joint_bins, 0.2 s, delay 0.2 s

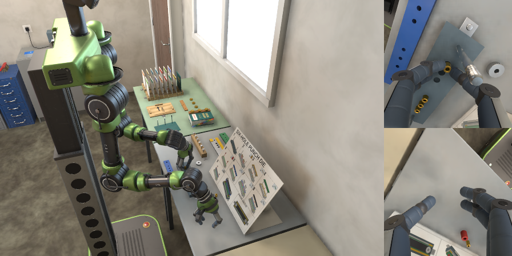R joints 33 -12 118 -8 -67 -167, 384 -431 892, 0 0 -100, -71 70 0, 38, tips 0 -28 146, 12 27 147, -12 27 147. L joints -48 1 100 -38 -89 -109, 405 -36 863, 0 1 -100, 89 45 0, 15, tips 0 10 146, 12 -12 145, -12 -32 147. Torso joints 688. Base. Camera 104 -1169 1935, 24 78 -57, 95 -30 -2

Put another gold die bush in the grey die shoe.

128 128 128 128 128 128 77 128 128 128 128 128 128 128 128 128 128 128 126 128 129 129 0 128 128 128 128 128 128 128 128 128 128 128 128 128
